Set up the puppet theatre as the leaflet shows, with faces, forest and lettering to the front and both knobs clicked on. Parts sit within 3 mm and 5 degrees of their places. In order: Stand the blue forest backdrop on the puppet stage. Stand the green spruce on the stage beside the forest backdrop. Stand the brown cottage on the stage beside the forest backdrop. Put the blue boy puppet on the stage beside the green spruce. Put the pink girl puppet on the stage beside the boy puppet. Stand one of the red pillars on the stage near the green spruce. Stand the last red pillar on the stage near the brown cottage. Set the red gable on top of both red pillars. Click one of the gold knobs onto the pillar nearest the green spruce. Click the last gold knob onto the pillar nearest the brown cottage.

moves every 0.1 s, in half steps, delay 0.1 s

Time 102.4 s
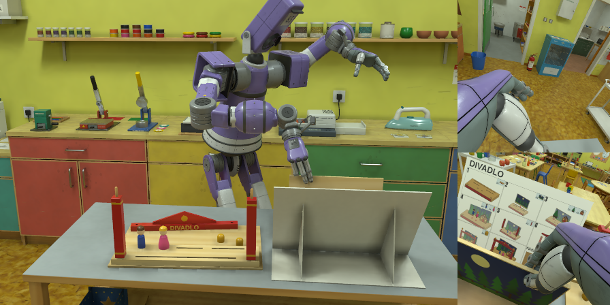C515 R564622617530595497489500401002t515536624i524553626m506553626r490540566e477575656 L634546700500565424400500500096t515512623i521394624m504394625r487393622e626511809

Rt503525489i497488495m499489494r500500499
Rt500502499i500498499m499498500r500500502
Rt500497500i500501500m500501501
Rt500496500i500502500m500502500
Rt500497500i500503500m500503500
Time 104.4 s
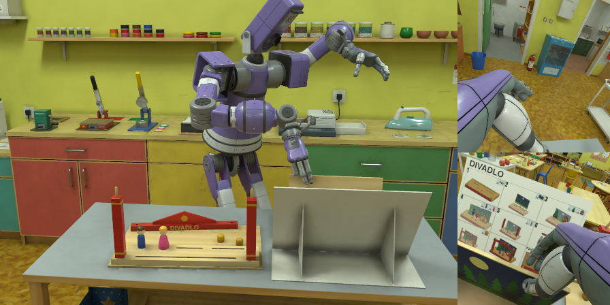C515 R564622617530595497489500401022t515529624i523565626m506565626r490540566e477575656 L634546700500565424400500500096t515512623i521394624m504394625r487393622e626511809

Rt500502500i500498500m500498500
Rt500505500i500494500m500494500
hold
Rt500504500i500494500m500494500
Rt500504500i500494499m500494499
Rt500504500i500494499m500494499
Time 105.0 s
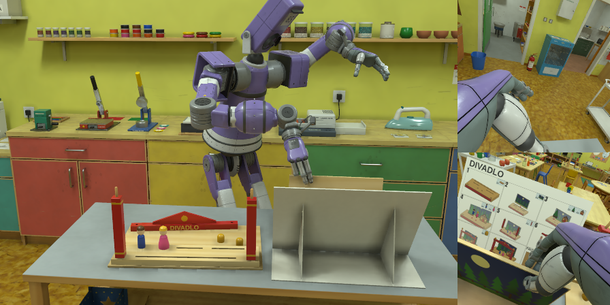C515 R564622617530595497489500401011t515533624i523560626m506559626r490540566e477575656 L634546700500565424400500500096t515512623i521394624m504394625r487393622e626511809

Rt500504500i500495500m500494500
Rt500504500i500496500m500495500
Rt500499500i500496500m500501500
Rt501513496i499495498m499495497r500500499
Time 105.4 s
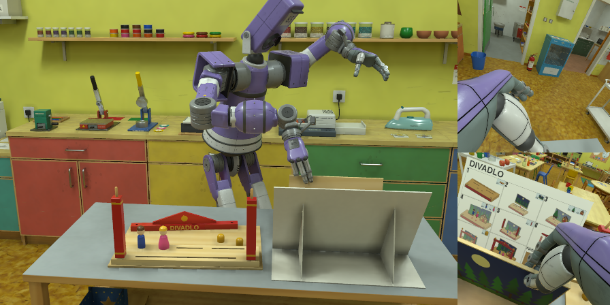C515 R564622617530595497489500401004t515535625i524554626m507554626r490540566e477575656 L634546700500565424400500500096t515512623i521394624m504394625r487393622e626511809

Rt504529487i497489494m499488492r500500497
Rt506541477i495483490m498481488
Rt505534482i496484492m498484490
Rt501514495i498493498m498493497r500500501
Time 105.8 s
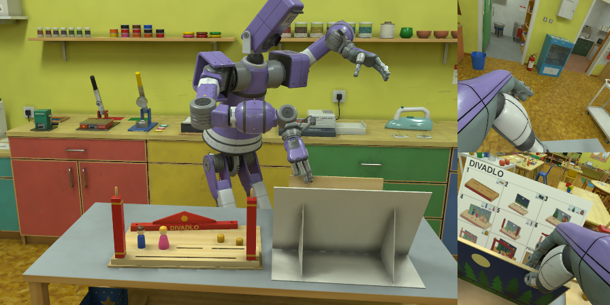C515 R564622617530595497489500401000t515538624i524553625m508553625r490540563e477576656 L634546700500565424400500500096t515512623i521394624m504394625r487393622e626511809

Rt499498501i498501501m499501501r500500502
Rt499498500i498502500m500502500
Rt500497500i499502500m500502500
Rt500498500i500503500m500503500
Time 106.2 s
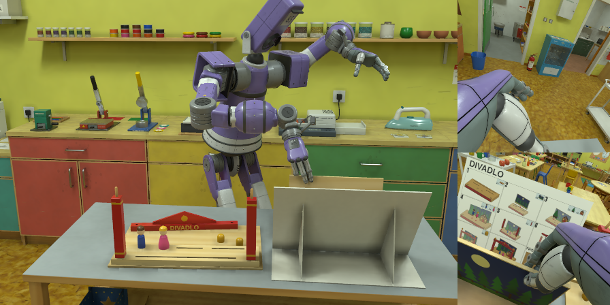C515 R564622617530595497489500401004t515535625i524554626m507554625r490540565e477575656 L634546700500565424400500500096t515512623i521394624m504394625r487393622e626511809

Rt500496500i500504500m500504500
Rt500498500i500505500m500505500
Rt500499500r500500501
Rt500501500
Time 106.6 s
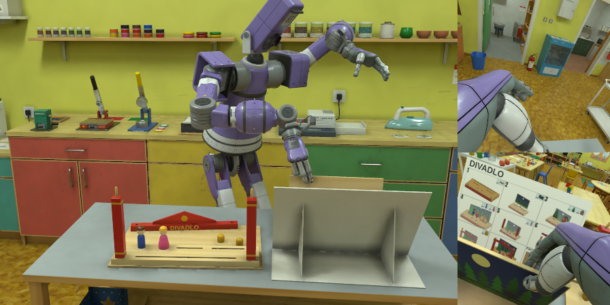C515 R564622617530595497489500401011t515532625i524558625m507558625r490540565e477575656 L634546700500565424400500500096t515512623i521394624m504394625r487393622e626511809

hold
hold
hold
hold
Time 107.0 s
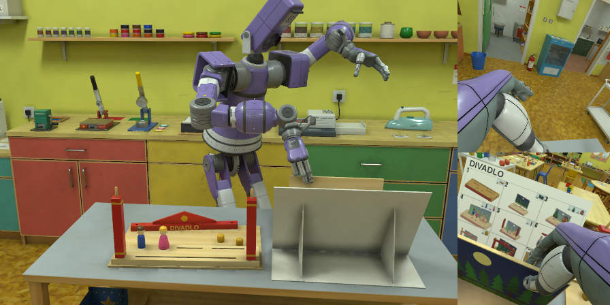C515 R564622617530595497489500401013t515533625i524560625m507560625r490540566e477575656 L634546700500565424400500500096t515512623i521394624m504394625r487393622e626511809

Rt500499500i500502500m500501500
Rt500495500i500505500m500505500
hold
hold
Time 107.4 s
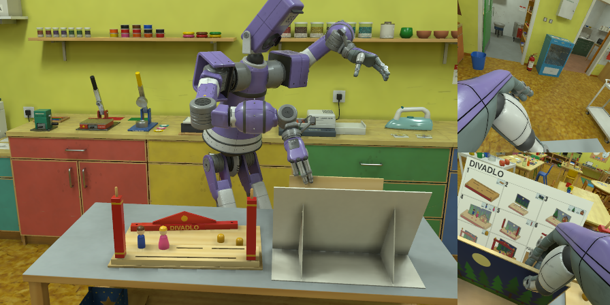C515 R564622617530595497489500401015t515532625i524562625m507562625r490540566e477575656 L634546700500565424400500500096t515512623i521394624m504394625r487393622e626511809

hold
hold
hold
hold
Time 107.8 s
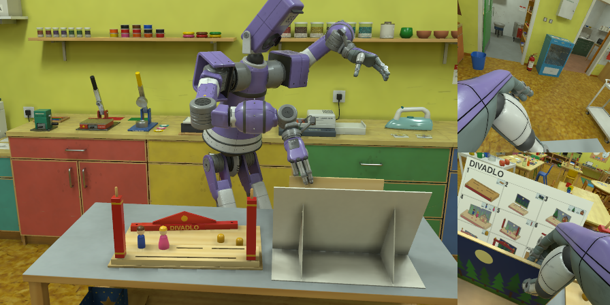C515 R564622617530595497489500401022t515528625i524565625m507565625r490540566e477575656 L634546700500565424400500500096t515512623i521394624m504394625r487393622e626511809

Rt500506500i500495500m499495500
hold
Rt500506500i500495500m500495500
Rt500505500i500495500m500495500
Rt500505500i500495500m500495500
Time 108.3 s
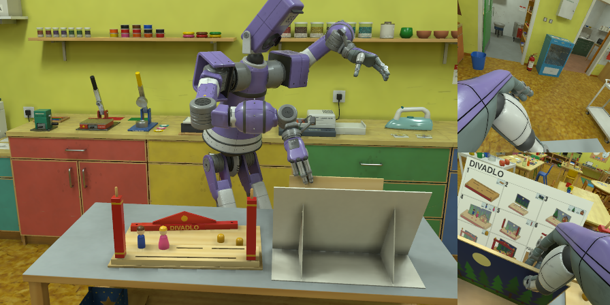C515 R564622617530595497489500401011t515534625i524560625m506560625r490540566e477575656 L634546700500565424400500500096t515512623i521394624m504394625r487393622e626511809

Rt500505500i500494500m500495500
Rt500505500i500494500m500495500
Rt500500499m500497500
Rt502514495i498494497m500495497r500500499
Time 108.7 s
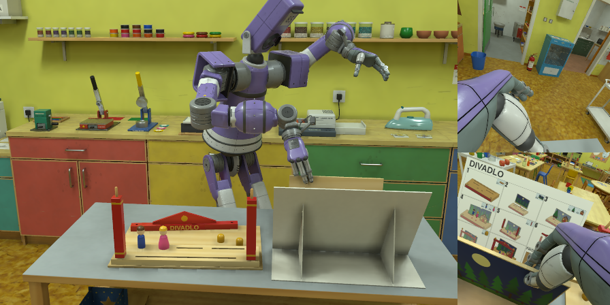C515 R564622617530595497489500401003t515537625i525555626m506555626r490540566e477575656 L634546700500565424400500500096t515512623i521394624m504394625r487393622e626511809

Rt504529486i496488494m499488493r500500497
Rt506542476i495482490m498483489
Rt506540477r500500497
Rt503525489i498488495m499489494r500500499
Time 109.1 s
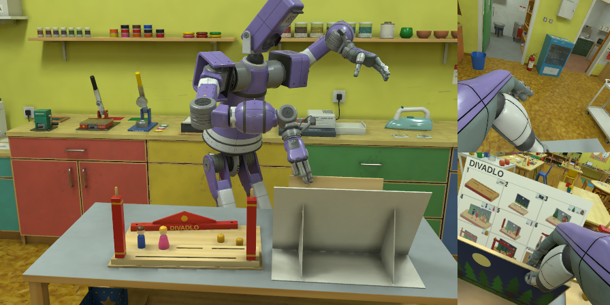C515 R564622617530595497489500401000t515540624i523554625m507554625r490540563e477576656 L634546700500565424400500500096t515512623i521394624m504394625r487393622e626511809

Rt500504499i500498499m499498499r500500501
Rt500498500i500501500m499501500r500500502
Rt500498500i499502500m499502500
Rt500498500i499502500m499502500
Rt500498500i500503500m499503500
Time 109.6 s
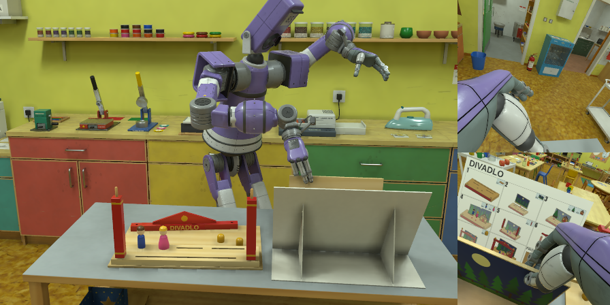C515 R564622617530595497489500401004t515537624i524556625m507556625r490540564e477576656 L634546700500565424400500500096t515512623i521394624m504394625r487393622e626511809

Rt500497500i500503500m500503500
Rt500498500i500503500m500503500
Rr500500501
Rt500499500
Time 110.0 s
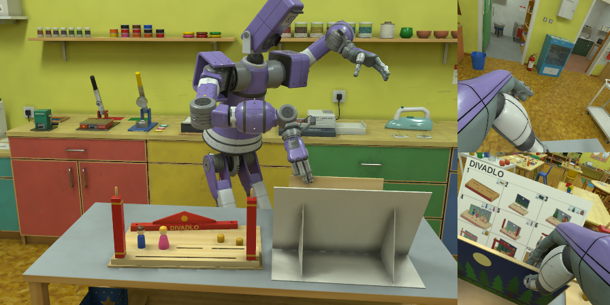C515 R564622617530595497489500401010t515534624i523559625m507559625r490540564e477575656 L634546700500565424400500500096t515512623i521394624m504394625r487393622e626511809

Rr500500502
hold
hold
hold
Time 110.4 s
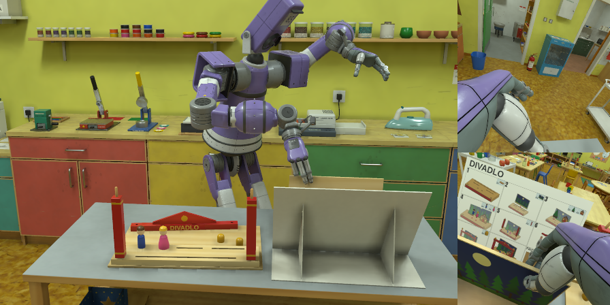C515 R564622617530595497489500401012t515533624i523560625m506560625r490540566e477575656 L634546700500565424400500500096t515512623i521394624m504394625r487393622e626511809

Rt500496500i500505500m500505500
Rt500495500
hold
hold
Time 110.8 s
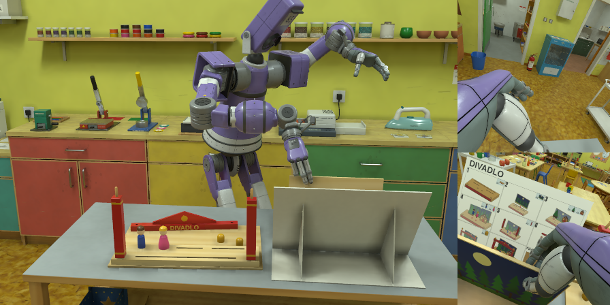C515 R564622617530595497489500401018t515531624i523563625m506564625r490540566e477575656 L634546700500565424400500500096t515512623i521394624m504394625r487393622e626511809

hold
hold
R500494500
R500486500
R500476500
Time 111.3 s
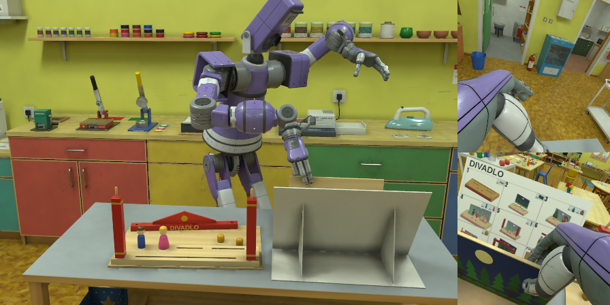C515 R564622617530595497489500401022t515528624i523565625m506565625r490540566e477575656 L634546700500565424400500500096t515512623i521394624m504394625r487393622e626511809

R500470500
R500472500
R500478500
R500488500
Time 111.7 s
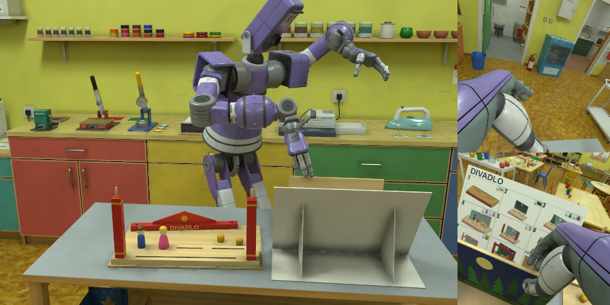C515 R564616617530595497489500401022t515528624i523565625m506565625r490540566e477573655 L634546700500565424400500500096t515512623i521394624m504394625r487393622e626511809

hold
hold
R499502494
R498504489
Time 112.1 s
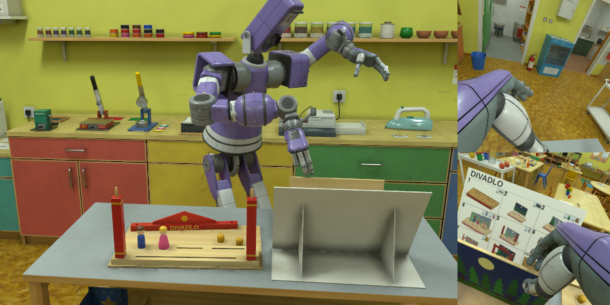C515 R564614617530595497489500401022t515528624i523565625m506565625r490540566e477572655 L634546700500565424400500500096t515512623i521394624m504394625r487393622e626511809

R498510486
R498518486t500503500i500497500m500497500
R499524492t501504499i500498499m500498499
R500528497t502517495i499492498m499492497r500500498
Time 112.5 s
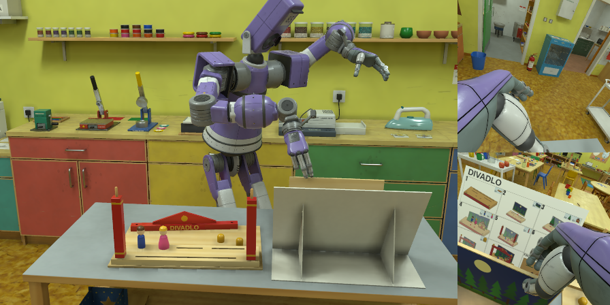C515 R564616614530595497489500401021t515529624i523565625m506565625r490540566e477573655 L634546700500565424400500500096t515512623i521394624m504394625r487393622e626511809

R500524500t500502500i500499500m500499500r501500500
R500518500t501512496i499494498m500494498r500500498
R500508503t502521491i499489496m500490496r500500497
R501502506t504530485i498484494m499485493
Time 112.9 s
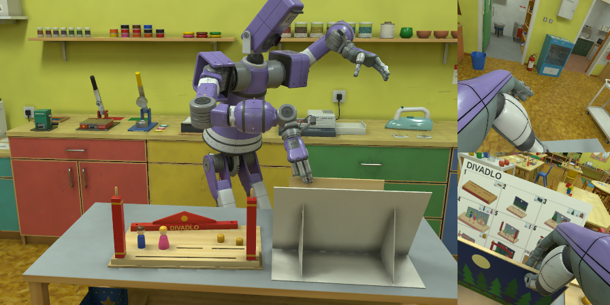C515 R563621614530595497489500401008t516537623i523560624m506560624r490540565e477575656 L634546700500565424400500500096t515512623i521394624m504394625r487393622e626511809

R501500506t503522490i498488496m499490496r500500497
R501500508t502514494i499491497m499492497r500500497
R501500508t501509496i499494498m500495498
R500500507t501505498i500497499m500497499r500501497
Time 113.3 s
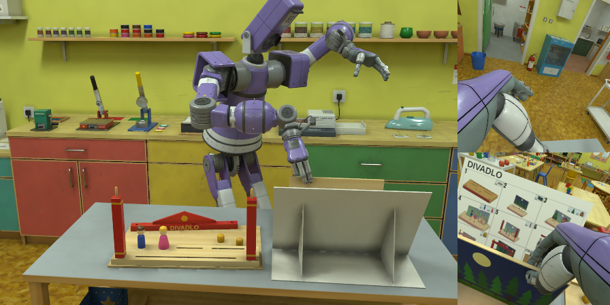C515 R564622616530595497489500401001t516541622i523557624m506557623r490540561e477575656 L634546700500565424400500500096t515512623i521394624m504394625r487393622e626511809

R501500506t500502500i500499500m500499500r500501497
R501500506t500499500i500500501m500501500
Rt500498501i500501501m500502501r500501498
R500502503i500499500m500500501r500501500
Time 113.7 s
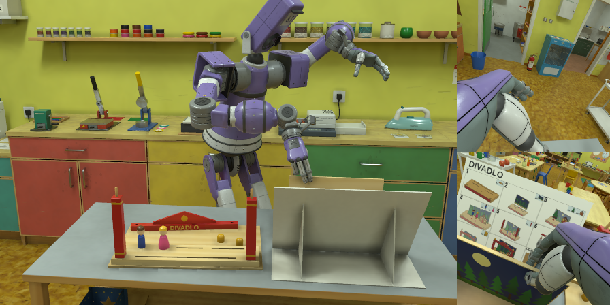C515 R564622617530595497489500401003t516539622i523558624m506558624r490541558e477575656 L634546700500565424400500500096t515512623i521394624m504394625r487393622e626511809

Ri500499500r500501501
R500500503t499498501i500501500m500501500r500500503
Rm500501500r500499503
Rr500499503
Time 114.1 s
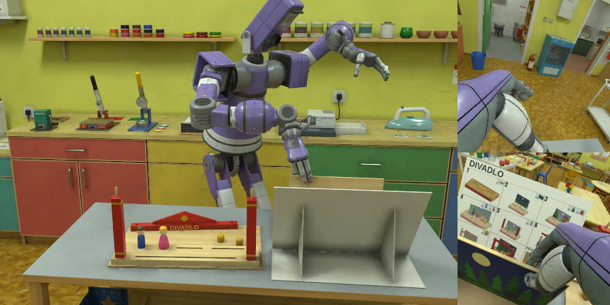C515 R564622618530595497489500401006t516537623i523558625m506558625r490542558e477576656 L634546700500565424400500500096t515512623i521394624m504394625r487393622e626511809

Rt500497501i500502501m500502501r500499506
hold
Rt500495500i500503500m500503500r500499504
R500500497t500494500i500505500m500505500
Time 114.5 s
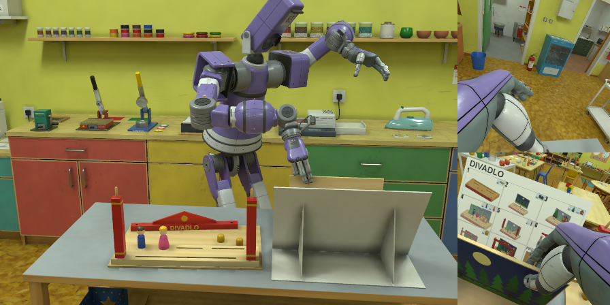C515 R564622618530595497489500401011t515534624i523560626m506560625r490541564e477576656 L634546700500565424400500500096t515512623i521394624m504394625r487393622e626511809

R500498497
R501492498
R500484500
R500470500497500500500
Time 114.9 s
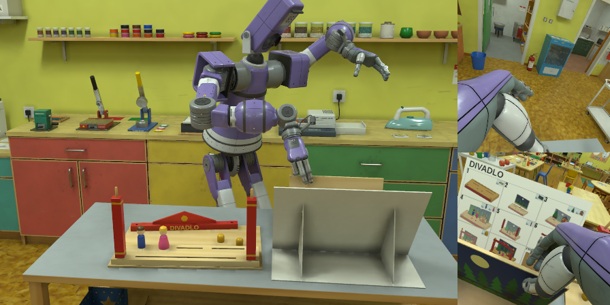C515 R564621617530595497489500401021t515529624i523565626m506565625r490540566e477575656 L634546700500565424400500500096t515512623i521394624m504394625r487393622e626511809

R499460502496498499500t500498500i500502500m500502500
R498458503490494497500t500492500i500508500m500508500
R497462505483490496500t500491500i500508500m500508500
R495472507480486493500t500493500
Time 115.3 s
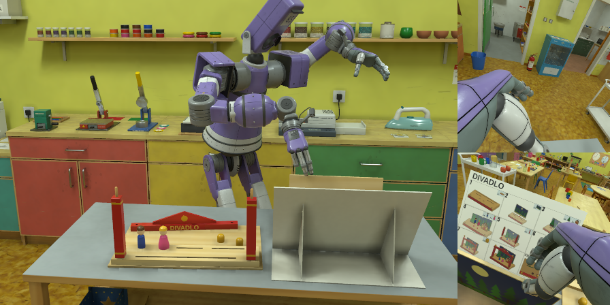C515 R564614617530595494490497401023t515528624i523566626m506566625r490540566e476572655 L634546700500565424400500500096t515512623i521394624m504394625r487393622e626511809

R495482507477484494500
R497488505479486495500m500501500
R498492503486490495500
hold
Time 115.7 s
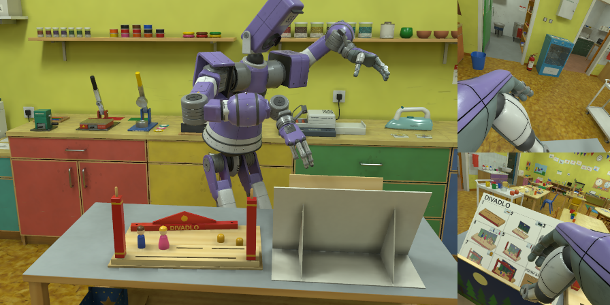C515 R563608618536591482501480402038t515520624i523573626m506574625r490540566e470572656 L634546700500565424400500500096t515512623i521394624m504394625r487393622e626511809

R499500502498498499500
R500500500
hold
Rt500503500i500496500m500497500
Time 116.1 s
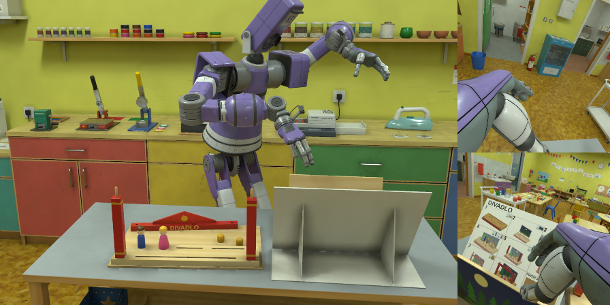C515 R563608618538590480503477403039t515520624i523573626m506574625r490540566e468572657 L634546700500565424400500500096t515512623i521394624m504394625r487393622e626511809

R500494500t500505500i500494500m500495500
R500490500502502501500i500494500m500495500
R500494500506506502500t500504500i500495500m500495500
R502502501510510503500t500504500m500496500
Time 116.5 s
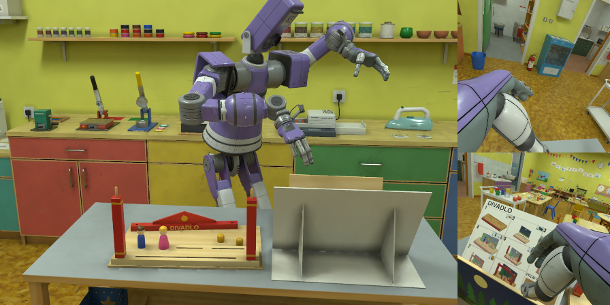C515 R563607618538591481503478402030t515524624i523568626m506570625r490540566e468572657 L634546700500565424400500500096t515512623i521394624m504394625r487393622e626511809

R503520502518514506500t500504500
R503538502524516507500t501507499i500494499m500496499
R502546504523514506500t500501500i500496500m500498500
R500544503518510506500t500504500i500496500m500495500
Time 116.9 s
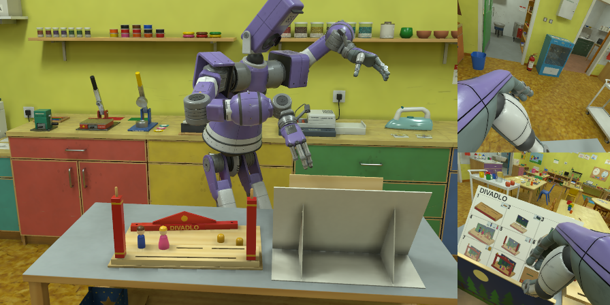C515 R563611619533594489493491401022t515528624i523565626m506565625r490540566e473572656 L634546700500565424400500499096t515512623i521394624m504394625r487393622e626511809

R500538503512506504500
R500534503t500503500
R500526500t501511497i499493498m500495498r500500499
R498516499t500501500i501500500m500499500r500500501
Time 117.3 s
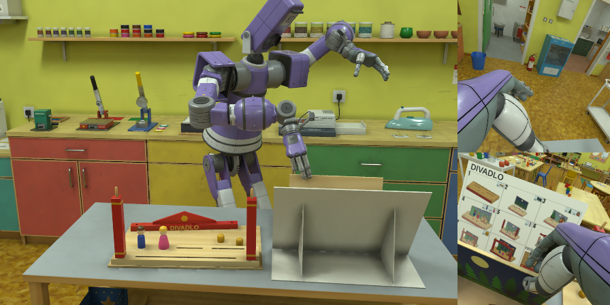C515 R563620620530595496488500401014t515532624i523561626m506561625r490540566e476575656 L634546700500565424400500500096t515512623i521394624m504394625r487393622e626511809

R500508497t500506499i500497499m500496499r500500499
R499502494t499496502i501503501m500502501r500500501
R499500494
R499500494
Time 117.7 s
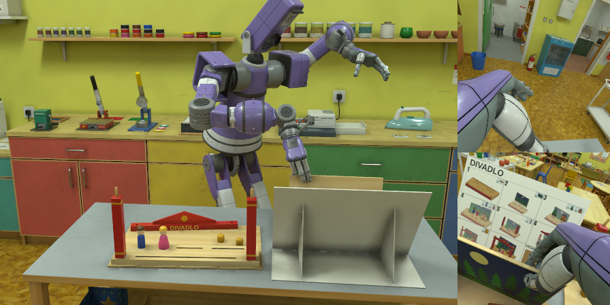C515 R563622620530595496489500401006t516537623i524558625m506558624r490540566e476576656 L634546700500565424400500500096t515512623i521394624m504394625r487393622e626511809

R499500494i500501500
R500498493
R499498494
R501500496
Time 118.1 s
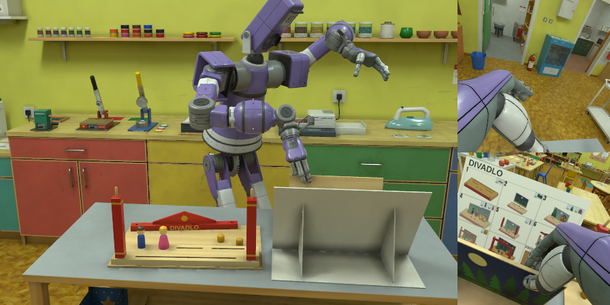C515 R563622618530595496489500401012t515533625i524560626m506560625r490540566e476576656 L634546700500565424400500500096t515512623i521394624m504394625r487393622e626511809

hold
R500500497
hold
R500500497
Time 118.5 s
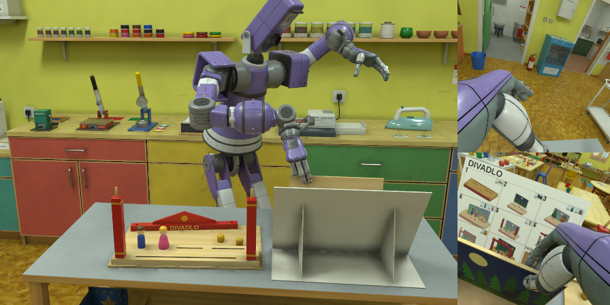C515 R563622617530595496489500401012t515533625i524560625m506560625r490540566e476576656 L634546700500565424400500500096t515512623i521394624m504394625r487393622e626511809

hold
R500500500
hold
hold
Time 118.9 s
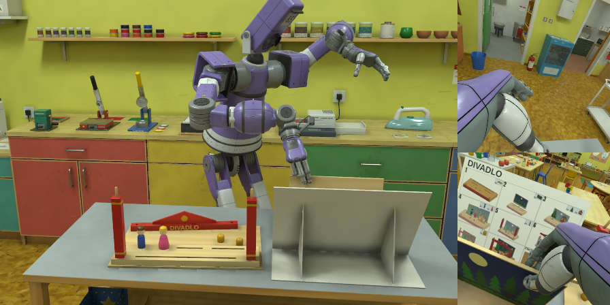C515 R563622617530595496489500401012t515533625i524560625m506560625r490540566e476576656 L634546700500565424400500500096t515512623i521394624m504394625r487393622e626511809

hold
hold
hold
hold
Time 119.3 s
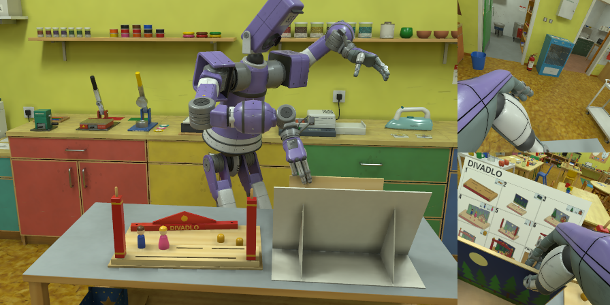C515 R563622617530595496489500401012t515533625i524560625m506560625r490540566e476576656 L634546700500565424400500500096t515512623i521394624m504394625r487393622e626511809

hold
hold
hold
hold
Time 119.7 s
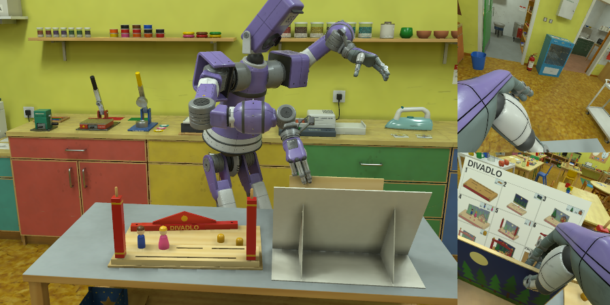C515 R563622617530595496489500401012t515533625i524560625m506560625r490540566e476576656 L634546700500565424400500500096t515512623i521394624m504394625r487393622e626511809

hold
Rt500496500i500504500m500504500
R500498503t500495500i500505500m500505500
R500492503
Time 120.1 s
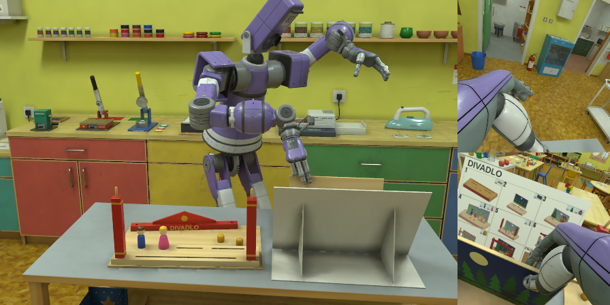C515 R563622617530595496489500401012t515533625i524560625m506560625r490540566e476576656 L634546700500565424400500500096t515512623i521394624m504394625r487393622e626511809

R499484502
R497470500
R494456501497498500500t500499500i500501500m500502500
R485444504490494500500t500493500i500507500m500507500
